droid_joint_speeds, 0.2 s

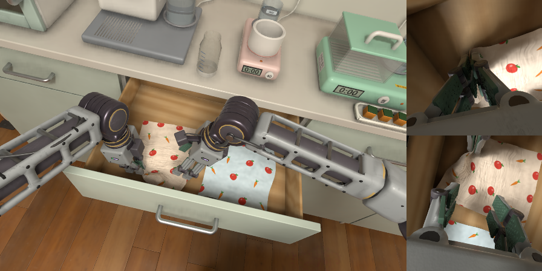R joints 78 -14 -84 65 -100 71 -13, 488 328 764, 0 37 -93, 100 0 0, 60. L joints 106 88 -120 108 96 -73 -73, 463 466 709, 0 -17 -99, 100 -1 0, 3. Torso joints 165. Camera 188 304 1354, 55 -1 -83, 18 -98 13

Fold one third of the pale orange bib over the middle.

[-0.02, -0.02, -0.01, 0.00, -0.02, 0.00, 0.17, 0.73, 0.00, 0.00, 0.00, 0.00, 0.00, 0.00, 0.00, 0.95, 0.000]
